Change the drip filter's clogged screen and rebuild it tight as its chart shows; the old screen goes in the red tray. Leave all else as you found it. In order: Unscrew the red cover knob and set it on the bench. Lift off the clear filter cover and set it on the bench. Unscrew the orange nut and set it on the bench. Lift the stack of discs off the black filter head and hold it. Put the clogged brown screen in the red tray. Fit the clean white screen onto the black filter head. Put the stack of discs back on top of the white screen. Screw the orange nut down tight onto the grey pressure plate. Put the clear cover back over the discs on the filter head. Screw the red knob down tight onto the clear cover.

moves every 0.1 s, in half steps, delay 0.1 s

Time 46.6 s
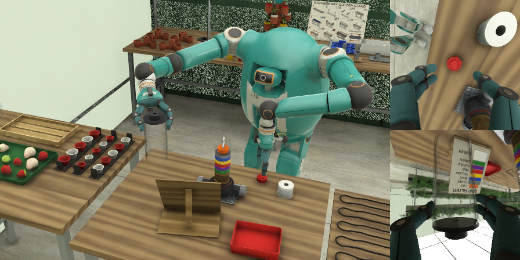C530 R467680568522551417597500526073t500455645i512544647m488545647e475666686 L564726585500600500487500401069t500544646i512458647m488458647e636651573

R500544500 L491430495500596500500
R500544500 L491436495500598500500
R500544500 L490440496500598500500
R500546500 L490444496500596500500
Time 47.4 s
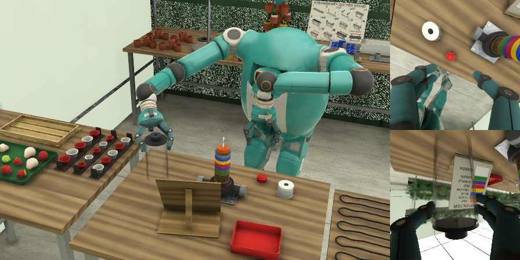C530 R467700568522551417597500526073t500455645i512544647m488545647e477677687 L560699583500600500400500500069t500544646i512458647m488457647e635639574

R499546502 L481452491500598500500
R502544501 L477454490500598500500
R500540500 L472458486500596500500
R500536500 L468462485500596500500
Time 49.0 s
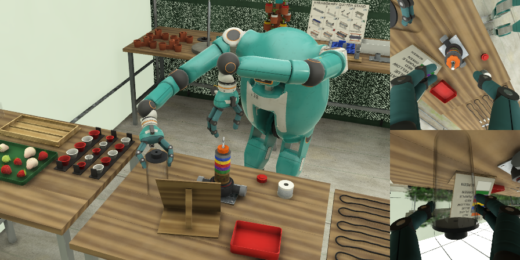C530 R467717568522551417597500526073t500455645i512544647m488544647e481684686 L525679568500600500587500550069t500544646i512458647m488457647e597636586

hold
hold
Rt500513499i500489499m500489499 L501518498t500495500i500505500m500505500
Rt500499500i500500501m500500501 L501540498
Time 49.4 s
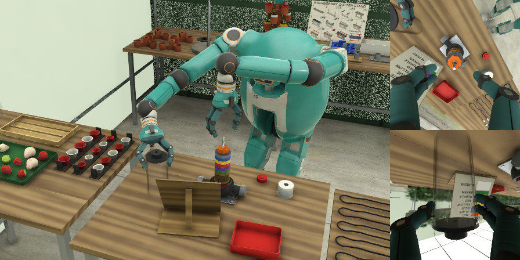C530 R467717568522551417597500526073t500455645i512544647m488545647e481684686 L525679568500600499587500549069t500544646i512458647m488457647e596636586

Rt500499500i500502500m500501500 L501562498t500495500i500505500
Rt500498500i500503500m500503500 L500570500t500495500i500505500m500505500
Rt500497500i500504500m500504500 L500562500t500495500i500505500m500505500
Rt500492500i500507500m500508500 L500544500t500495500i500505500m500505500
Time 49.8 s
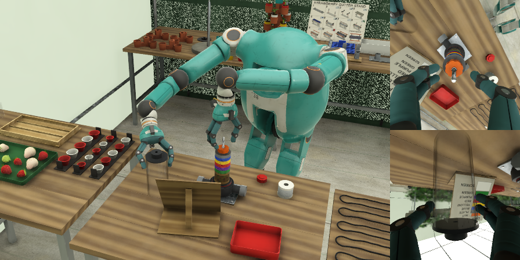C530 R467717569522552417597500526078t500452645i512547647m488547647e481685686 L525693568500600500587500549056t500537646i512464647m488463647e598642584

R500496500500500500500t500484500i500515500m500515500 L499522502502498501500t500495500i500505500m500505500
R500498503 L499508502502496501500t500495500i500505500m500506500
R497496513t500491500 L500500500500496500500t500494500i500506500m500506500
R491494529 L500500500500496500500t500494500i500506500m500506500
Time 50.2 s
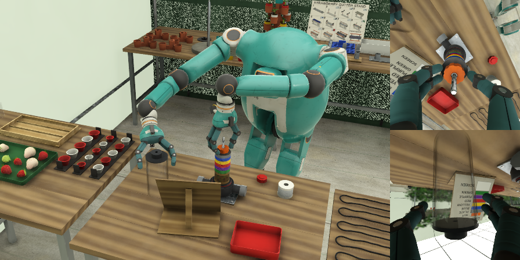C530 R467717569522552417597500526107t500437646i512561647m488561647e481684686 L525697568500600500586500550044t500531646i512470647m488470647e598645584

R486488546 L500498500500494500500t500494500i500506500m500506500
R484486558t500501500 Lt500494500i500506500m500506500
R483484562t500501500 L500500500500496500500t500499500i500506500m500506500
R485486561e475494563 L500500500500496500500t500498499i500502499m500502499
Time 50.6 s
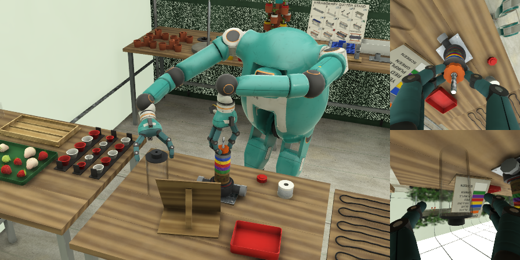C530 R464714579522552417597500525109t500436646i512562647m488562647e476686696 L525697568500600500585500553033t500526646i512475647m488475647e598645584

R488488548 L500500500500494500500t500489496i500507497m500508497
R492492533 Lt500480492i500514495m500514495
R497498516 L500500500500496500500t500475490i500519494m500519494
R498498506 L500498500500488500500i500518494
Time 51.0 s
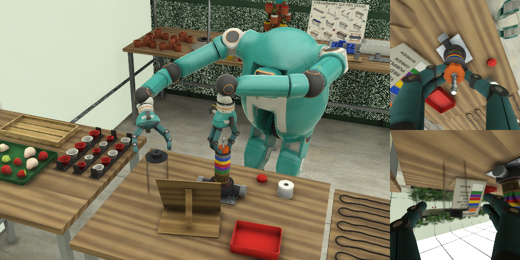C530 R461712589522552417597500526109t500436646i512562647m488562647e472685707 L525697568500600500583500556030t500524645i512477646m488477646e598645584

L500498500500450500500m500519494
L501498498500408500500
L501498498501388498500
L501498498501386498500
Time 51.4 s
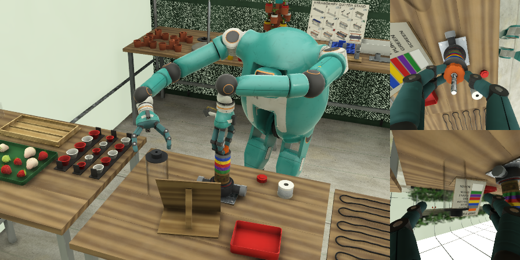C530 R461712589522552417597500526109t500436646i512562647m488562647e472685708 L525697568500600500548500588029t500524645i512478646m488477646e598645584

L501498498500386500500
L501498498500384500500
L503498497500384500500
L503498497501386498500
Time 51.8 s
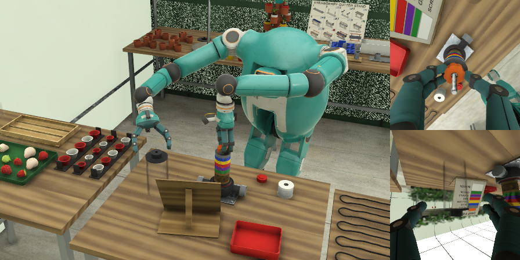C530 R461712589522552417597500526109t500436646i512562647m488562647e472685708 L525697568500600500465500594029t500524645i512478646m488477646e598645584

L504498498501386498500e503490500
L504498498500384500500
L504498498500384500500
L504498498500386500500
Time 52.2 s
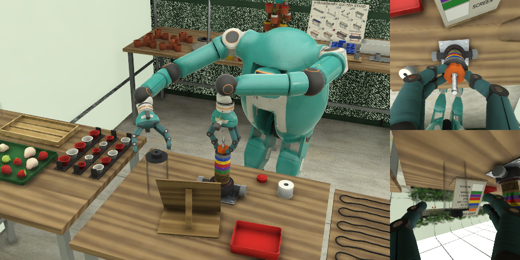C530 R461712589522552417597500526109t500436646i512562647m488562647e472685708 L525697568500600500406500535029t500524645i512478646m488478646e598643584

L504498498500386500500
L503498500501384498500
L504498501503384500500
L504498501500386500500
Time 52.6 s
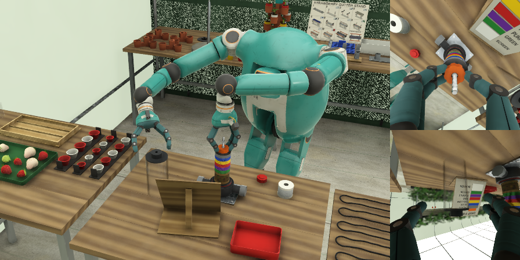C530 R461712589522552417597500526109t500436646i512562647m488562647e472685708 L525697568500600500413500451029t500524645i512478646m488478646e598643584

L504498501500386500500
L504498501501386498500
L504498501501386498500
L504498501500386500500
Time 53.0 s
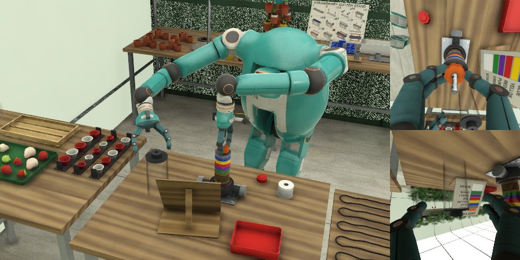C530 R461712589522552417597500526109t500436646i512562647m488562647e472685708 L525697568500600500479500402029t500524645i512478646m488478647e599642584

L504498501500384500500
L503498503501384498500
L502498501501386498500
L502498501500386500500
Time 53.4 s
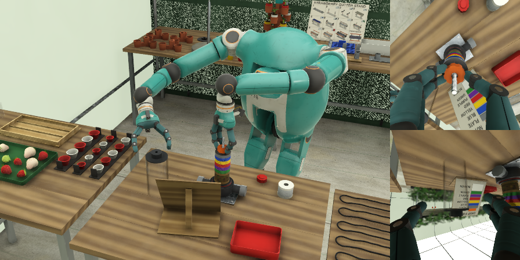C530 R461712589522552417597500526109t500436646i512562647m488562647e472685708 L525697568500600500561500421029t500524645i512478646m488477647e598641584

L502498501500386500500
L502498501502394501500
L502498501500432500500
hold
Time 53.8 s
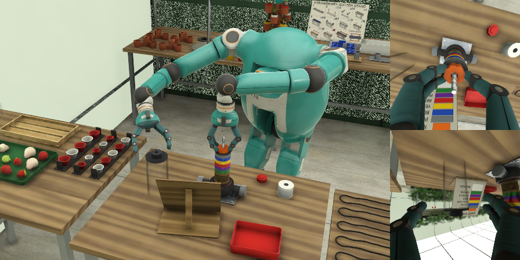C530 R461712589522552417597500526109t500436646i512562647m488562647e472685708 L525697568500600500599500487029t500524645i512478646m488477647e598641584

L502498501500496500500
hold
hold
R519498506505496504500t500504500i500497500m500497500 L502500501500502500500t500482493i500512496m500514495
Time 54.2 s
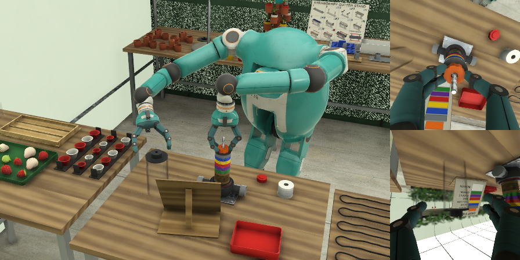C530 R461712589522552417597500526109t500436646i512562647m488562647e472685708 L525697568500600499600500492029t500524645i512478646m488477647e599640584

R539494513510492506500t500512500i500489500m500489500 L502500501500504500500t500494498i500504499m500505499
R558492516515488510500i500489500m500489500 L502498501500504500500t500501500i500499500m500499500
R571494516521482513500t500508500i500489500m500489500 L500498500501512498500t500502500i500498500m500498500
R575496512522478514500t500505500i500496500m500496500 L500500500500552500500t500503500i500498500m500497500
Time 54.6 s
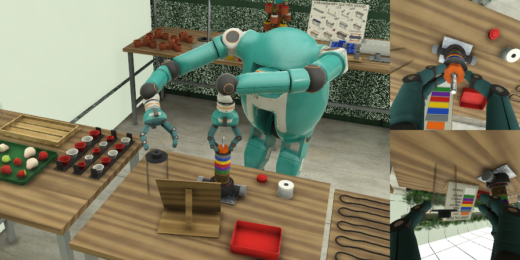C530 R471711592524560424594503533089t500447646i512552647m488552647e470682710 L525697568500600500599500489033t500525645i512476647m488475647e599640584

R573498505524476515500t500504500i500496500m500496500 L500500500500596500500t500504500i500497500m500496500
R572502496525474514500t500505500i500496500m500496500 L500500500500616500500t500506500i500494500m500494500
R573502489526474512500t500501500i500496500m500496500 L500500500500618500500t500504500
R573506483525474511500t500501500 L500500500499618502500
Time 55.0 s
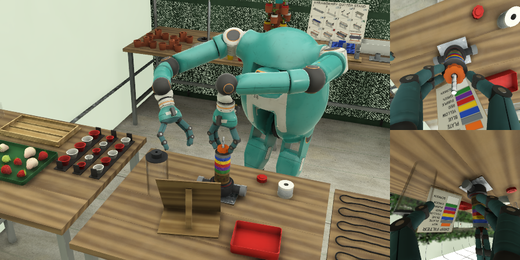C530 R487712593530575441586506550078t500452646i512547647m488547647e470676703 L525696568500600500569500427043t500531645i512471647m488471647e598641584

R572508475524474512500t500498500i500499500m500500499 L500500500499620502500
R573512468523474510500t500504500i500496500m500496500 L500500497500620500500
R570514462520478507500t500502500i500499500m500499500 L500500497500618500500
R554516468512486505500t500504500i500497500m500497500 L500500500499618502500
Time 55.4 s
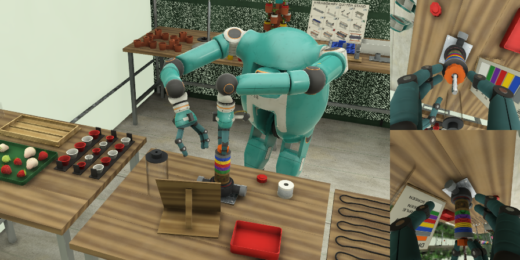C530 R503714588533586461574502567075t500453646i512544647m488544647e476672686 L525696568500600500487500401046t500532645i512469647m488469647e599642584

R539512476506492502500t500501500i500501500m500501500e526490461 L500500500499618502500
R519506487 L499498502498618499500
Rt500499500 L499498502498620499500
L499500502500620500500
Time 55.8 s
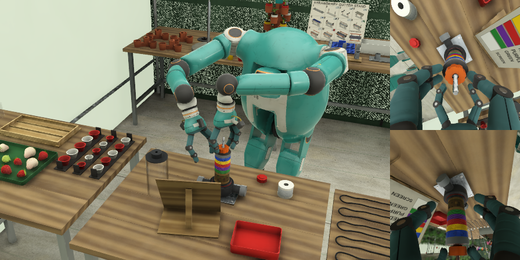C530 R510716583533588467571500571073t500454646i512544647m488544647e482670677 L525696568500600500415500448046t500532645i512469647m488469647e598643584

L500500500500618500500
L500500500499618502500
L500500500499620502500
L501500498500620500500
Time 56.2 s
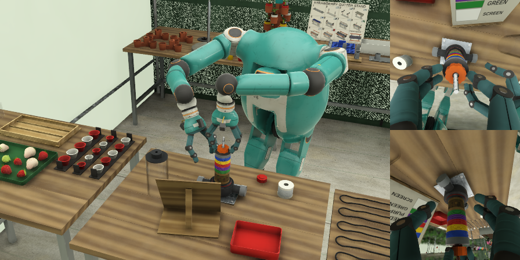C530 R510716583533588467571500571074t500454646i512545647m488545647e482670677 L525696568500600500406500534046t500532645i512469647m488469647e598643584

L500500500500618500500
L500500500500618500500
L500500500500618500500
L500500500500618500500
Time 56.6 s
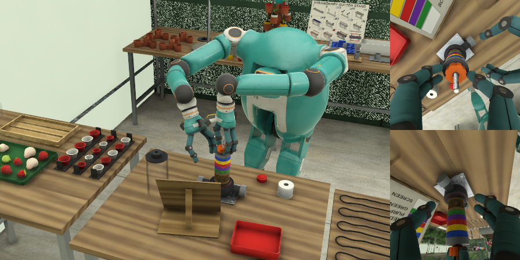C530 R510716583533588467571500571074t500454646i512545647m488545647e482670677 L525696568500600500467500595046t500532645i512469647m488469647e598644584

L500500500500620500500
L500500500500620500500
L500500500499618502500
L500500500499618502500
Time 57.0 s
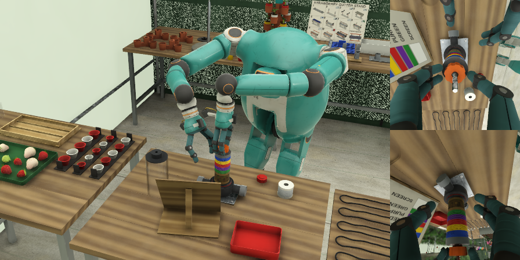C530 R510716583533588467571500571074t500454646i512545647m488545647e482670677 L525696568500600500553500585046t500532645i512469647m488469647e598644584

L501498498500610500500
L500500500500570500500
L499500502500526500500
L500500500
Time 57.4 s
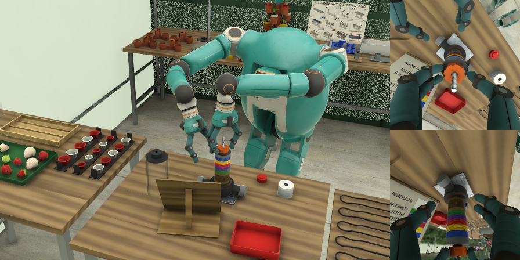C530 R510716583533588467571500571074t500454646i512545647m488545647e482670677 L525696568500600500593500536046t500532645i512469647m488469647e598645584

hold
Lt500496500i500504500m500505500
L500500500500498500500t500495500i500505500m500506500
L500500500500496500500i500505500m500506500
L500500500500494500500t500495500i500505500m500506500
